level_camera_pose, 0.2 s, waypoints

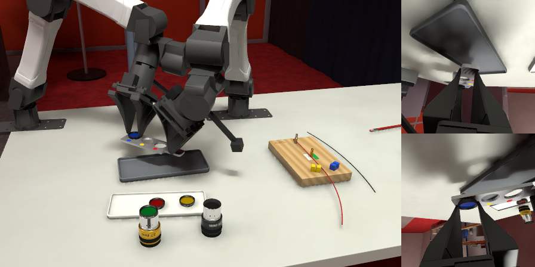R -149 405 842, -27 82 -50, 90 3 -43, 30. L -51 417 782, -57 77 28, -46 -2 -89, 23. Camera 472, 0 44 90, 100 -1 0
R463601461473582450590503457030 L487604445443577528454498411023

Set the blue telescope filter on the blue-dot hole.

R463601461473582450590503456028 L487604446443577528454498411013
